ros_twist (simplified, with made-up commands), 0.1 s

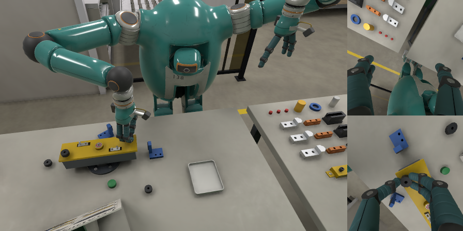R 399 -271 955, 0 0 -100, 90 -44 0, 16, tips 0 -17 145, 12 15 145, -12 17 146. L 300 270 1152, 1 0 -100, 42 -91 1, 126, tips 0 75 145, 12 -74 147, -12 -74 147. Base. Camera 919 -227 1548, -70 15 -70, 19 98 2

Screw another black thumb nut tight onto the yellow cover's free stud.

right_twist: {linear: {x: -0.005, y: 0.005, z: -0.001}, angular: {x: 0.01, y: 0.04, z: -2.05}}
right_gripper: {position: 0.001}
right_thumb: {thumb_x: 0.000, thumb_y: 0.010, thumb_z: -0.010}
right_index: {index_x: 0.000, index_y: 0.000, index_z: 0.000}
right_middle: {middle_x: 0.000, middle_y: -0.012, middle_z: -0.010}
left_twist: {linear: {x: 0.000, y: 0.000, z: 0.000}, angular: {x: 0.00, y: 0.00, z: 0.00}}
left_gripper: {position: 0.126}
left_thumb: {thumb_x: 0.000, thumb_y: 0.000, thumb_z: 0.000}
left_index: {index_x: 0.000, index_y: 0.000, index_z: 0.000}
left_middle: {middle_x: 0.000, middle_y: 0.000, middle_z: 0.000}
cmd_vel: {linear: {x: 0.000, y: 0.000}, angular: {z: 0.00}}
